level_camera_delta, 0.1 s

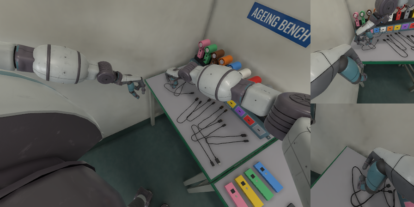R 105 697 648, -4 100 8, -41 -9 91, 13, tips 24 35 133, 26 82 136, 8 54 93. L -94 650 520, 27 94 -21, -65 2 -76, 11, tips 21 -36 154, 23 -80 155, 9 -54 93. Base. Camera 743, 0 82 57, 100 0 0

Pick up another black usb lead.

R500511500500500500501t500500500i500500500m500500500 L500499501500500500500t500500500i499500500m500500500 B500500500
